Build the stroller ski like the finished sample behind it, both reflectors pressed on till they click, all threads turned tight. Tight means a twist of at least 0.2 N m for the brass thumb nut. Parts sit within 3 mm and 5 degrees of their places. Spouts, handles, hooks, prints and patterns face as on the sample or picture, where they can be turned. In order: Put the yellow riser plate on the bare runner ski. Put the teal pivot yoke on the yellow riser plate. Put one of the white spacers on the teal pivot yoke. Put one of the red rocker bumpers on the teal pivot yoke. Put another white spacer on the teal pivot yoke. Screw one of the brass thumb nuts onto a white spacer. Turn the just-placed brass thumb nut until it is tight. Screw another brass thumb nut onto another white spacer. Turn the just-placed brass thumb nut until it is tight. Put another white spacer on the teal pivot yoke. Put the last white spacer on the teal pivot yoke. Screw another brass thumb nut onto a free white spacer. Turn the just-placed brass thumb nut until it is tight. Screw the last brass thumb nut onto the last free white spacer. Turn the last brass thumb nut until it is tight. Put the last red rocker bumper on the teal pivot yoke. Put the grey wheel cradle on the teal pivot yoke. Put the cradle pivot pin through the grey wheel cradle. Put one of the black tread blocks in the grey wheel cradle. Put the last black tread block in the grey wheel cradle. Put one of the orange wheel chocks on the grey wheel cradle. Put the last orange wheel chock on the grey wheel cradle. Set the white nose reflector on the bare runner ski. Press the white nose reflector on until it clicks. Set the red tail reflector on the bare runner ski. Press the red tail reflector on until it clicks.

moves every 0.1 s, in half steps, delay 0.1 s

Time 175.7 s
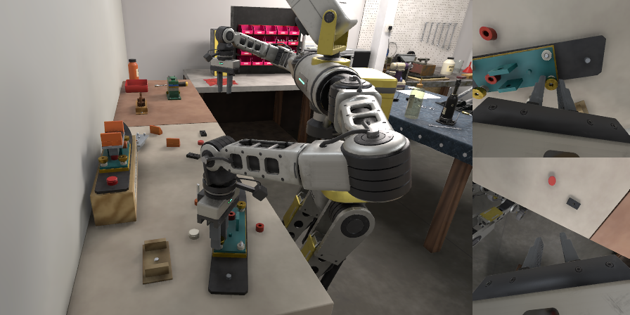C525 R492580573501600500418500557034e552548606 L496621391500600500457500410024e551549348

hold
hold
L500500500500500500510
hold
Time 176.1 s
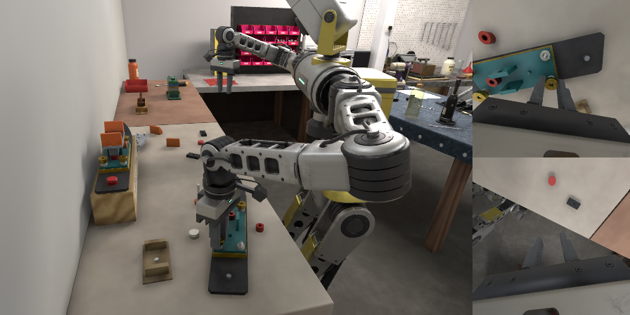C525 R492580573501600500418500557034e552548606 L496621391500600500456500410025e551549348

hold
hold
L500500500500472500500
L500500500500424500500
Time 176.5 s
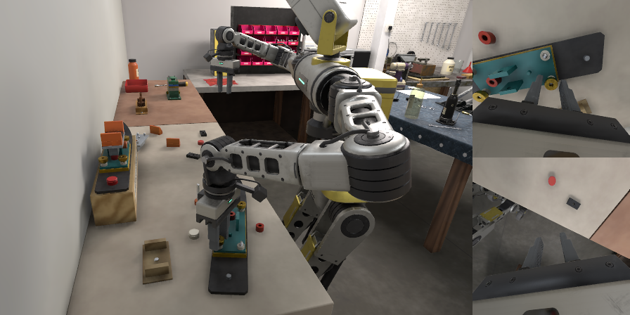C525 R492580573501600500418500557034e552548606 L496621391500600500463500407034e551549348

L500500500500392500500
L500500500500380500500
L500502500500378500500
L500500500500378500500
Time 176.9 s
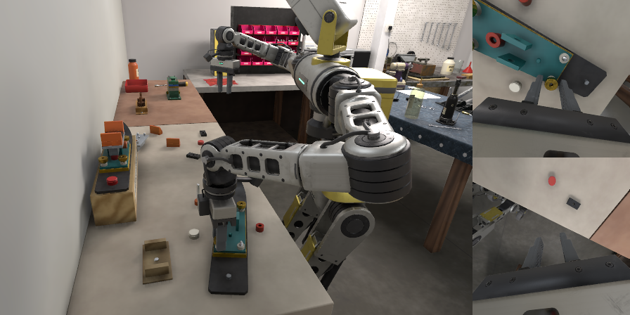C525 R492580573501600500418500557034e552548606 L496621391500600500545500411034e552550348

L500500500500378500500
L500500500500378500500
L500500500499380498500
L500500500499380498500e496496499
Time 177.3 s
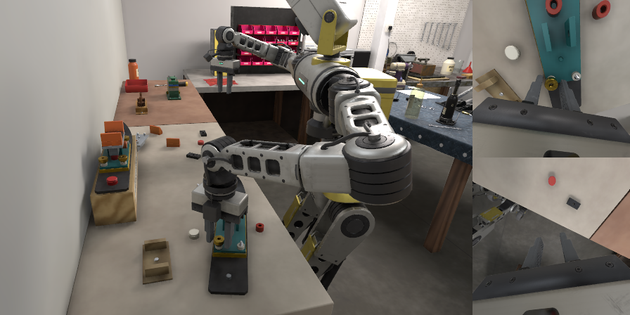C525 R492580573501600500418500557034e552548606 L496621391500600500598500479034e552550348

L500500500500378500500
L500500500500378500500
L500500500500378500500
L500500500500378500500
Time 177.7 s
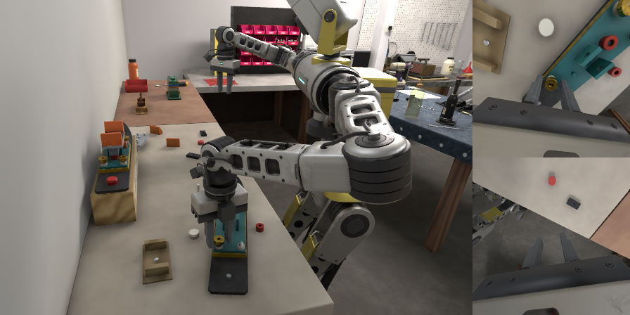C525 R492580573501600500418500557034e552548606 L496621391500600500577500564034e552550348

L500500500500378500500
L500500500500378500500
L500500500500378500500
L501500502500380500500e496496499
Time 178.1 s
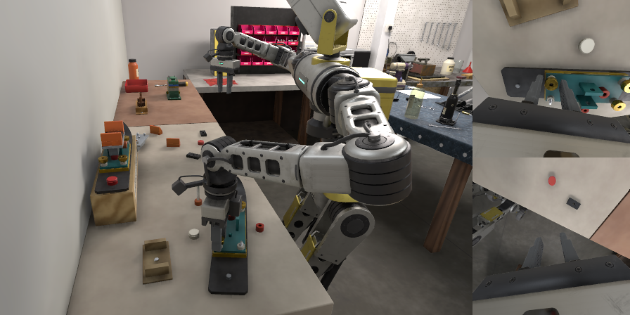C525 R492580573501600500418500557034e552548606 L496621391500600500498500600034e552550348

L501500502500380500500
L498498501500378500500
L500500500502392499500
L500502500500416500500
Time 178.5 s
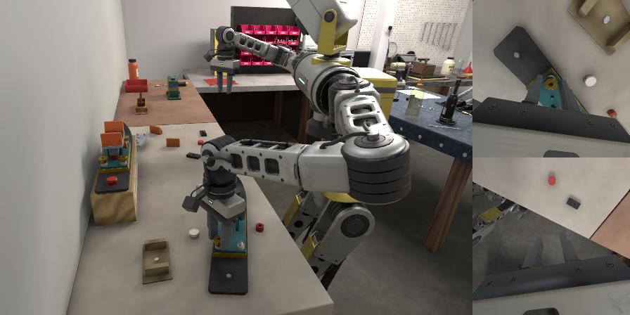C525 R492580573501600500418500557034e552548606 L496621391500600500423500564034e552550348

L500500500500448500466
L500500500500478500500
hold
hold
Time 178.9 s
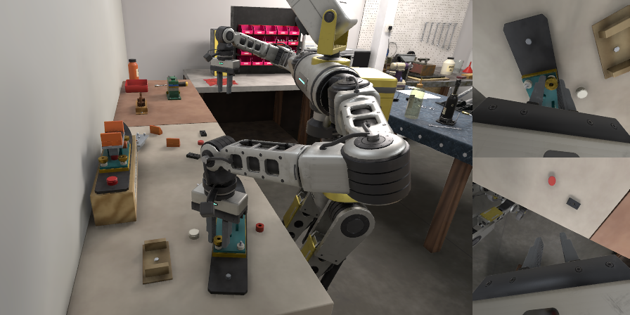C525 R492580573501600500418500557034e552548606 L496621391500600500410500544024e551550348

L500500500500528500500
L500500500500574500500
L500500500500608500500
L500500500500620500500
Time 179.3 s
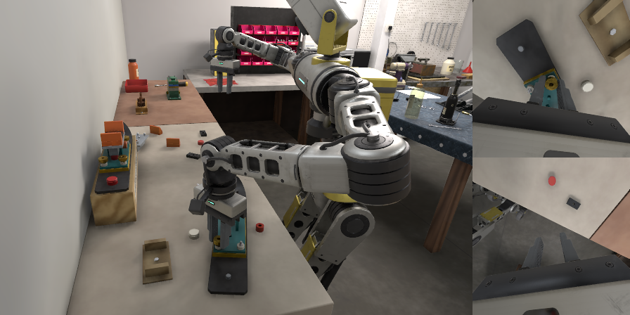C525 R492580573501600500418500557034e552548606 L496621391500600500439500579024e552550348

L500500500500622500500
L500500500500622500500e497494499
L500500500500622500500
L500500500500622500500
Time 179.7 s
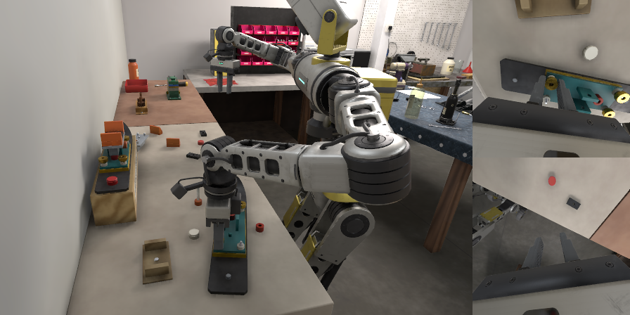C525 R492580573501600500418500557034e552548606 L496621391500600500524500597024e551550348

L500500500500622500500
L500500500500622500500
L500500500500622500500
L501500502500622500500
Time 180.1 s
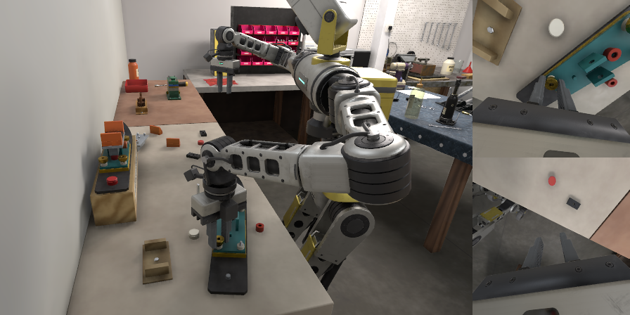C525 R492580573501600500418500557034e552548606 L496621391500600500591500541024e552550348

L501500502500622500500
L501500502500622500500e497494499
L500500500500622500500
L500500500500622500500
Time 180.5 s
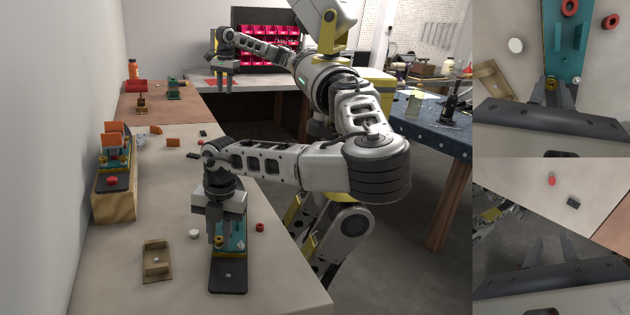C525 R492580573501600500418500557034e552547606 L496621391500600500589500454024e551549348

L500500500500622500500
L502500499500622500500
L502500499500622500500
L502500499500620500500
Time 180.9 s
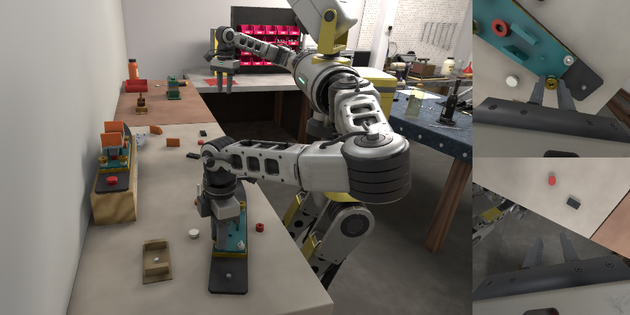C525 R492580573501600500418500557034e552547606 L496621391500600500519500402024e552550348

L500500500500606500500
L500500500500582500500
L500500500500552500500
L500500500500524500500
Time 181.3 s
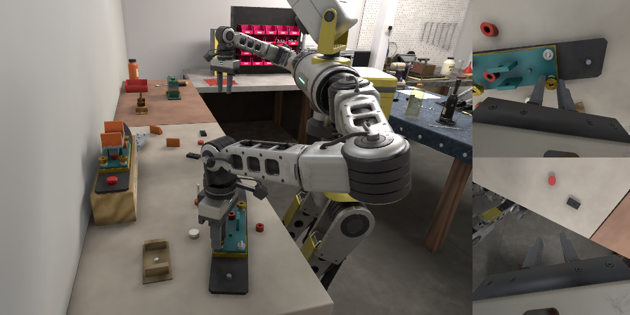C525 R492580573501600500418500557034e552547606 L496621391500600500459500409024e552550348

hold
hold
L499500498500500500510
hold
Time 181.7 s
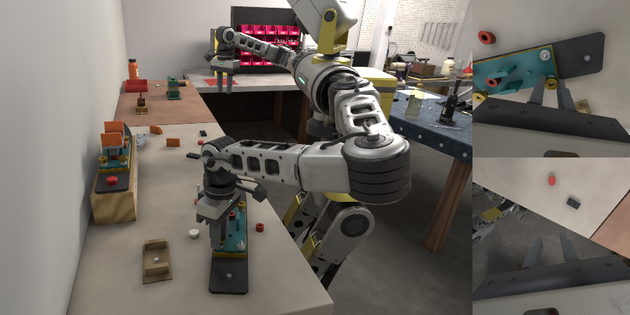C525 R492580573501600500418500557034e552547606 L496621391500600500456500410025e552550348

hold
hold
L500500500500492500500
L500500500500450500500
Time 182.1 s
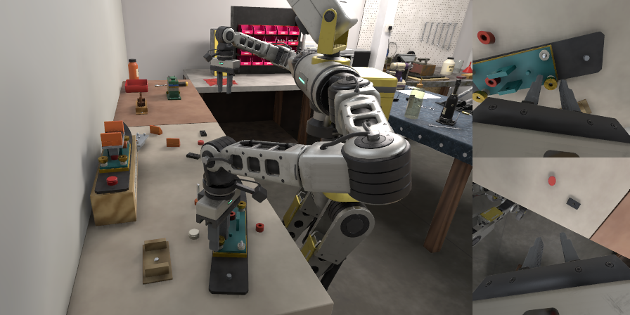C525 R492580573501600500418500557034e552547606 L496621391500600500458500409034e552550348

L500500500500404500500
L500500500500382500500
L501500502500380500500
L501502502500378500500
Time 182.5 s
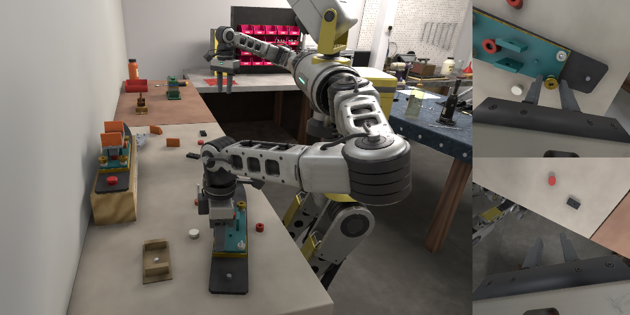C525 R492580573501600500418500557034e552547606 L496621391500600500534500406034e552550348

L500500500500378500500
L500500500500378500500
L500500500500378500500
L500500500500380500500
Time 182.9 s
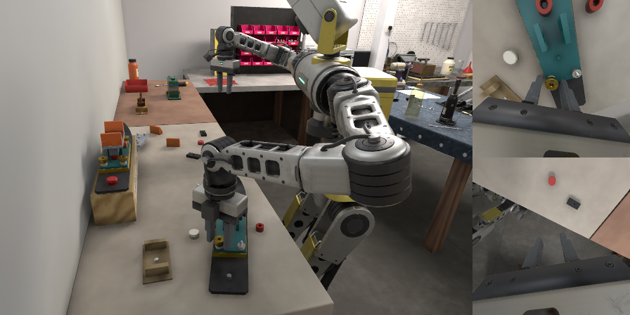C525 R492580573501600500418500557034e552547606 L496621391500600500595500469034e552551348

L500500500500380500500
L500500500500378500500e496494499
L500500500500378500500
L498498501500378500500
